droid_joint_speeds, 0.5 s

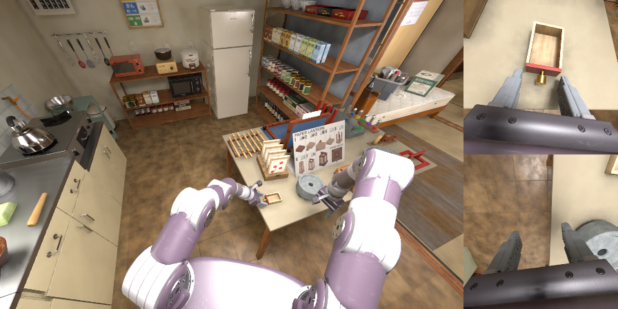R joints 20 60 -7 100 0 26 31, 479 -341 909, 1 -1 -100, 77 64 0, 65. L joints -15 76 44 29 91 34 48, 556 -75 775, 28 -65 -70, -92 -40 0, 58. Torso joints 790. Base. Camera 24 13 1668, 69 13 -71, 18 -98 0

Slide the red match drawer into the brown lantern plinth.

[0.00, 0.00, 0.00, 0.00, 0.00, 0.00, 0.00, 0.31, -0.01, 0.04, -0.04, -0.01, -0.02, -0.01, 0.02, 1.00, 0.000, 0.000, 0.000, 0.000]
